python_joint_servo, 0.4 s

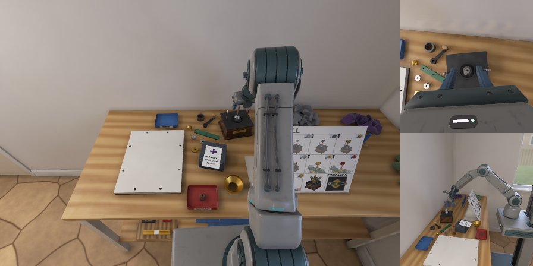R joints 3 45 -11 88 38 27 131, 723 -89 171, 43 7 -90, 16 -99 -1, 48. Torso joints 591. Base. Head -3 49. Camera 2 146 800, 66 -3 -75, -5 -100 0
arm.servo_j([0.060, 0.791, -0.188, 1.541, 0.656, 0.466, 2.283])
arm.gripper.move(0.048)
torso.move(0.591)
base.move(0.000, 0.000, 0.000)
head.move(-0.051, 0.849)

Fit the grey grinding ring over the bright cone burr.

arm.servo_j([-0.003, 0.771, -0.191, 1.431, 0.569, 0.594, 2.334])
arm.gripper.move(0.051)
